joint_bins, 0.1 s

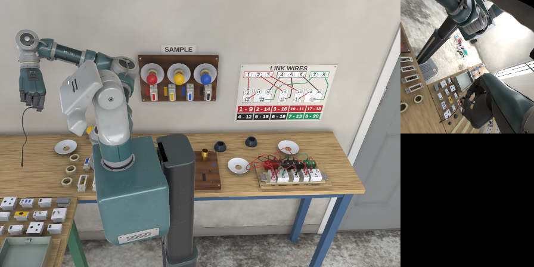R joints 76 107 -53 98 -41 107 80, 284 -444 1215, 26 5 -96, -23 97 -1, 0, tips 17 39 107, 19 53 109, 7 46 63, -10 43 55, -22 42 50. Torso joints 753. Base. Camera 60 649 1916, -25 -74 -63, -96 29 3

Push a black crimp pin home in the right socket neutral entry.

128 128 128 128 128 128 128 0 128 128 128 128 128 128 128 128 128 128 128 128 128 128 128 128 128 128 128
